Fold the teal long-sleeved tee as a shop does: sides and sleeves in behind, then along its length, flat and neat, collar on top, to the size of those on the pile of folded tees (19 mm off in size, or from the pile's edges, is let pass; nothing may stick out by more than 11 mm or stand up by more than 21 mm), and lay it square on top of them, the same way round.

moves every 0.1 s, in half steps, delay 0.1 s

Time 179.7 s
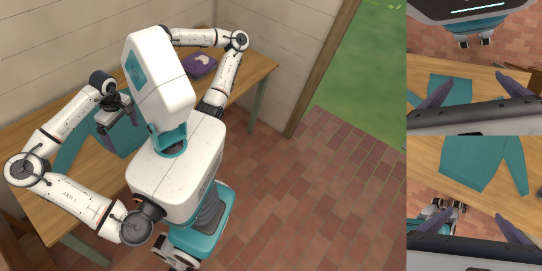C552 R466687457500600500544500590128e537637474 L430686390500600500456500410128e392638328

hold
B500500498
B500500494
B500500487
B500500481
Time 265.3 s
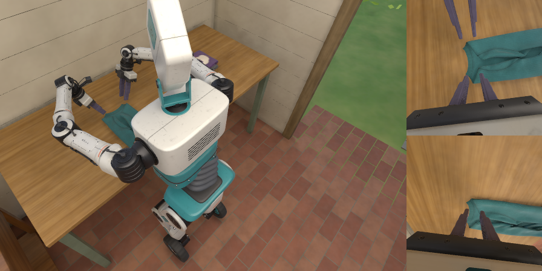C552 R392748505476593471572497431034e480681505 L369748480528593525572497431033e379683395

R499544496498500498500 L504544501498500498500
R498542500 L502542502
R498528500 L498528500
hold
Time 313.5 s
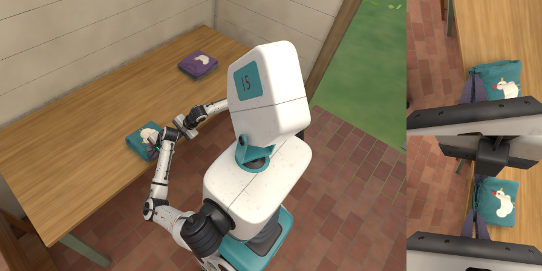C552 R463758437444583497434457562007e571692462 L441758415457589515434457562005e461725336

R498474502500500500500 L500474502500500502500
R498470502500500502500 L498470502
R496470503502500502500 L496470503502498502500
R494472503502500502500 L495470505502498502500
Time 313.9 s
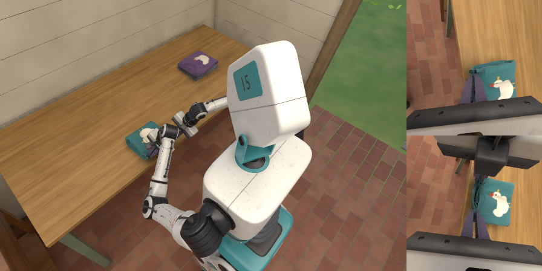C552 R462752437443582498434456562006e572690463 L441753416456588515435457562005e461723337

R494472503 L493470505503500504500
R495472505500500502500 L493472505
R493472507502500502500 L493472505
R491472508502500502500 L491472508502500502500
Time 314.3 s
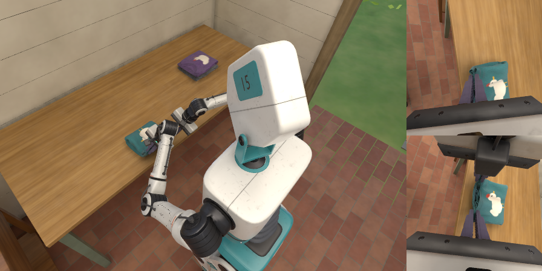C552 R461746438442582499435455561006e571687463 L440746417455588517435455561005e459720340

R489472508 L491474509
R491478508500500502500 L493478507500500502500
R495486507502500502500 L495486505500500502500
R499494504 L496492503
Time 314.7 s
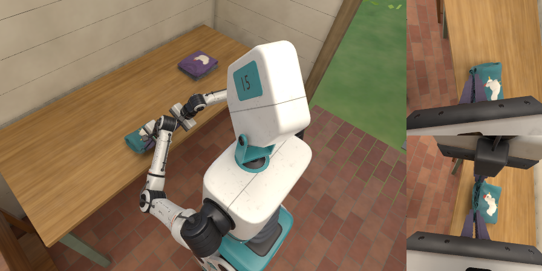C552 R459741440441581499435454561006e570685463 L438741418454587517436453561005e458718342

hold
hold
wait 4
R498498500500500502500 L498498502
R496494503 L497494505502500502500
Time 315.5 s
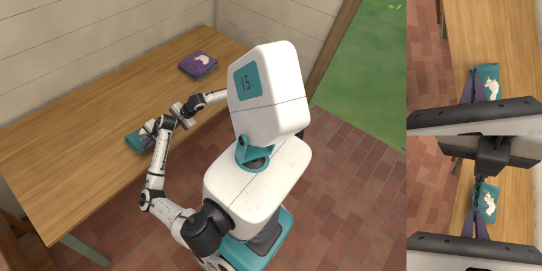C552 R459740440441581500436453560006e570685463 L438740419453587517436453561005e458718342

R493486507502500502500 L493488507503500504500
R489480510505500503500 L489482508505500503500
R486474512505500505500 L486474512505500505500
R482468517505500507500 L482468517505500507500
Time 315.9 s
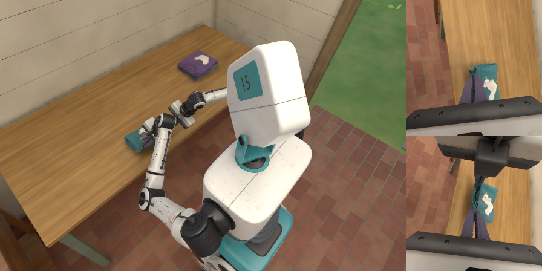C552 R457737442439579502437450559006e570684464 L436737420452585520437450559005e457716343

R477462520507500507500 L479462520507500507500
R475456522508500509500e490476502 L473456523509500509500
R473452523508500509500e490474502 L472452525509500509500
R472450525508500509500e490484500 L474450525508500509500
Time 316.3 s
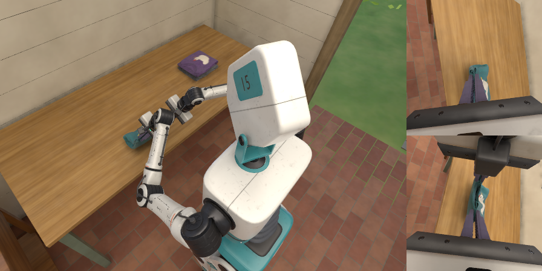C552 R452728446435576506440444557006e568680464 L431729425447581524440444556005e455711345

R470448527508500509500 L470446529508500509500
R469444531508500509500 L469446531508500509500
R469446531508500509500 L468444529509502509500
R470446527507500507500 L470444529509502509500
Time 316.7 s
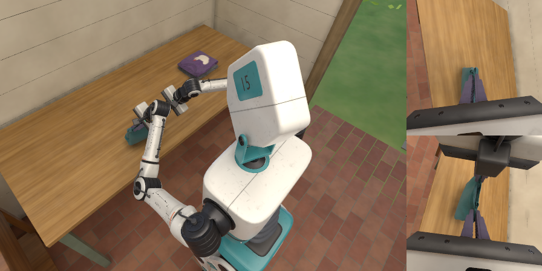C552 R445716453430571509443437553006e565676463 L424717431442577528443437553005e454703349

R477450522507502505500 L477450522507500507500
R486456516505502505500 L486458516
R497462509503504504500 L494464511503504504500
R507468503500508502500 L502466510502508502500
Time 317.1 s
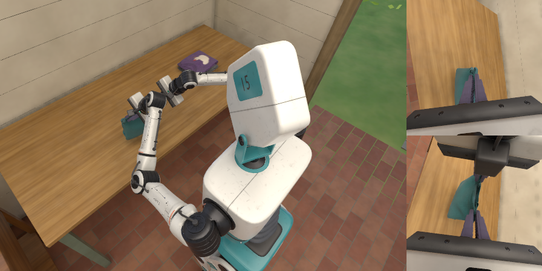C552 R441706457428568513446433551006e562673463 L420706436440573531446433551005e453697352

R512470500500514500500 L504470510500514502500
R518472499500520500500 L504470514500520502500
R522474497500524500500 L505474517500524500500
R524476498500528500500 L505476519500528500500
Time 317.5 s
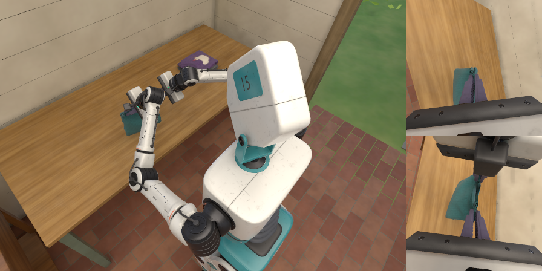C552 R444699457430568522453433557006e562669463 L420700439443573539453433557005e451694352

R524480496500530500500e489476496 L507478521502530500500
R524482496500528500500 L509480521502528500500
R521484495500526500500 L511484520500528502500
R521486495500526500500 L511486520500526502500
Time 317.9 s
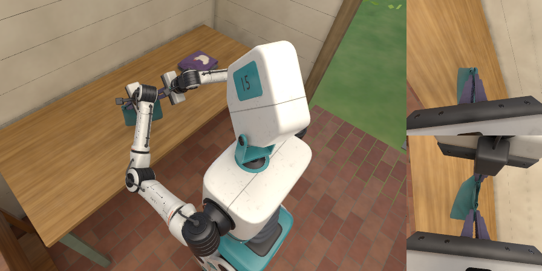C552 R449695456436567536467433566006e559665462 L422695443453573550466433566005e449692350

R521488495500524498500 L511488518500524500500
R521490495498522498500 L515488516500524498500
R525492492498522498500 L518490513498522498500
R527492490498522498500 L520492513496522501500
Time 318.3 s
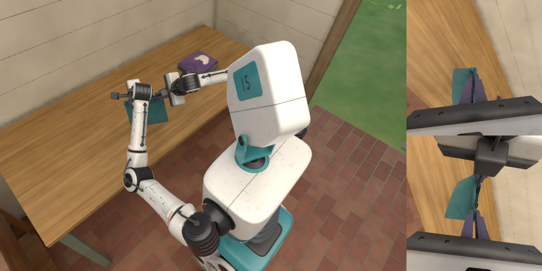C552 R454693455444568546479434572006e556662460 L425693447464573557479434572005e448690350

R527490490496522499500 L522492513496524501500
R527492490494524499500 L524492512496524499500
R526494488494524499500 L524492512496522499500
R526494488496522499500 L524494510494522501500
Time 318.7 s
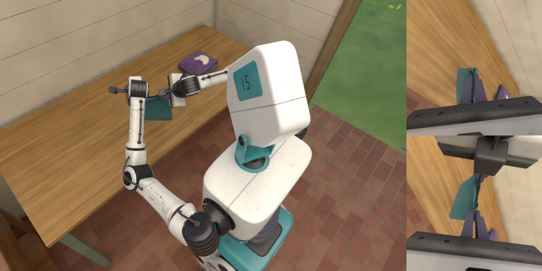C552 R460691453452570552490436576006e553660459 L430691450473575560490436576005e448688351

R524494488496522499500e484480488 L526494510494522501500
R522496488496522501500e488470488 L526494510496522501500
R522498486496522501500e490468487 L524496510496522501500
R520498487496522499500e490464485 L522498511496524501500
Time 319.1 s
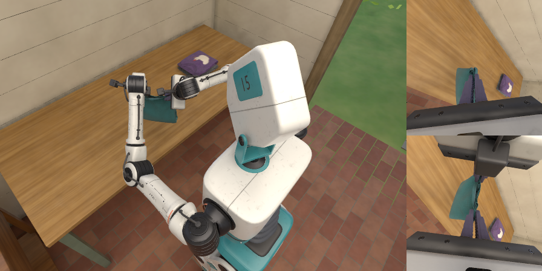C552 R465690450461572557503439579006e550656456 L435690452483578560503439579005e449685353

R520498489496522499500e489464484 L522498511496524501500
R518498489496522501500e489466484 L524498510496522501500
R518498487496522501500e489466482 L524496510498522500500
R516496487496522501500e489464480 L524496510498522500500
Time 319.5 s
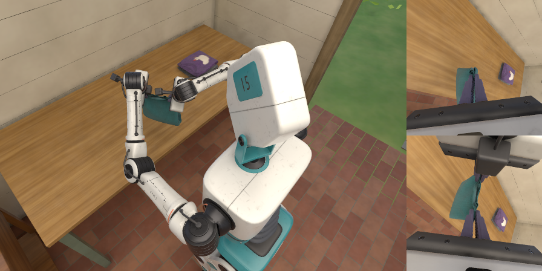C552 R470689447472574561519442579006e547647452 L441690455494580560519442579005e451681355

R514498488496522501500e491466479 L522500509496522501500
R514500488496522501500e491468479 L522498509496522503500
R513500490496518501500e493474483 L519498507498518502500
R511498490496514501500e494480485 L517498503498514502500
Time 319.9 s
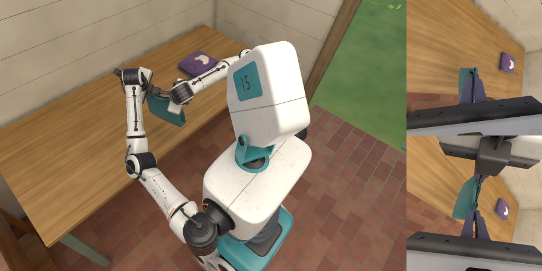C552 R473689444482575563532444576006e545640447 L446689457503582558532444577005e453678357

R509498492498512500500e494484487 L513500504498512500500
R505500493498510500500e496486488 L511500502498510500500
R503500495498506500500 L507498503500508500500
R502500498500504500500e501486492 L504500501
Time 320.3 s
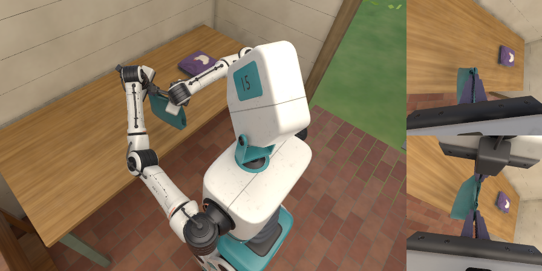C552 R475689443487577563539445574006e544637445 L449689457508582556539446574005e454676358

hold
hold
hold
hold
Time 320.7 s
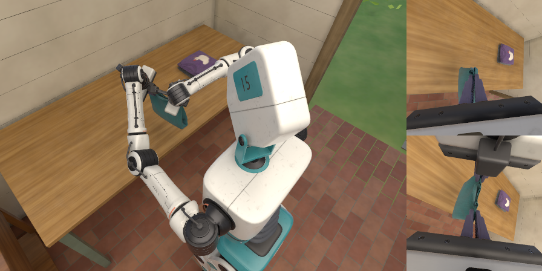C552 R475689443488576563540445574006e544635444 L449689458509582556539445574005e454677358

hold
hold
hold
hold
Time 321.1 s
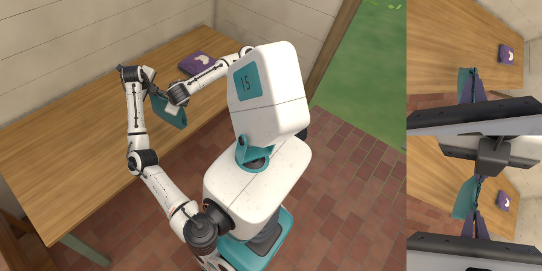C552 R475689443488576563539445574006e544635444 L449690458509582556539445574005e454677358

hold
hold
hold
hold
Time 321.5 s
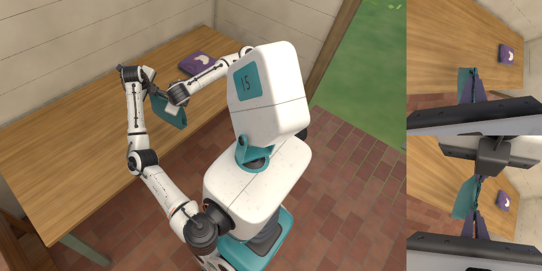C552 R475689443488576563539445574006e544635444 L449690458509582556539445574005e454677358

hold
hold
hold
hold
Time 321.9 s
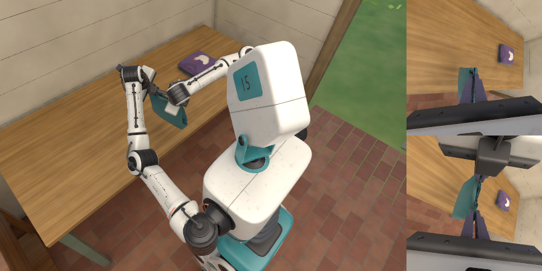C552 R475689443488576563539445574006e544635444 L449690458509582556539445574005e454677358

hold
hold
hold
hold
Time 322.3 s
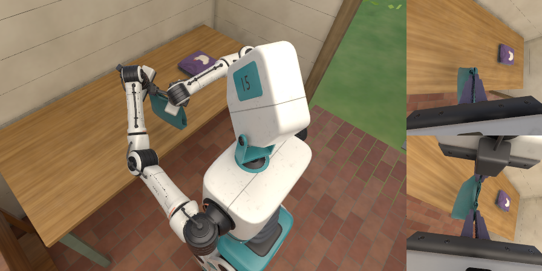C552 R475689443488576563539445574006e544635444 L449689457509582556539445574005e454677358

hold
hold
hold
B500500497
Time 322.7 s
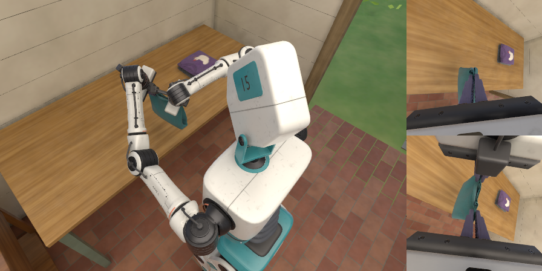C552 R475689443488576563539445574006e544635444 L449689458509582556539445574005e454677358

B501500492
B503500485
B504500478
R502500502 L500500502 B504500471
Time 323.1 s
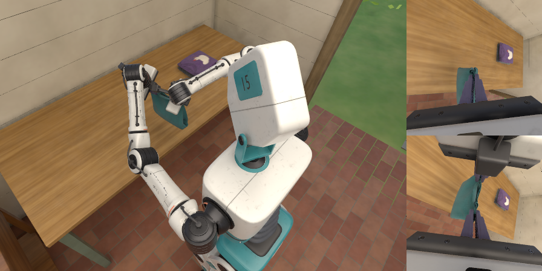C552 R478689446490576564542445572006e548635445 L452689461510582556542445573005e454677363

L502498502500502502500 B505500466
B506500460
B507500454
B508499449
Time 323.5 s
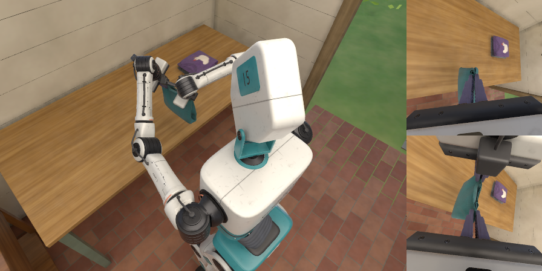C552 R489689455497576564550445567006e560635447 L466689474516582554550445567005e457676377

B508499444
L502500502 B509499439
R502500500500502500500 B510500435
B510500431
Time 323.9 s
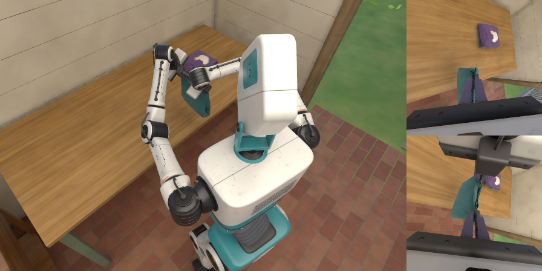C552 R510689467509576564561445557006e578635447 L490689490526582551562446557005e464676397

B510499428
R502498500 B511499425
B512499422
B512499420
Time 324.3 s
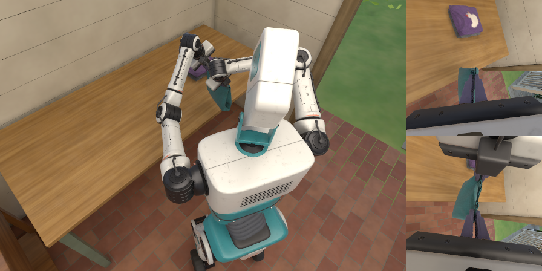C552 R538689477523577560573445541006e600635442 L523689504537582543573446542005e477676420

B512499419
B512499418
B512499417
B513499417
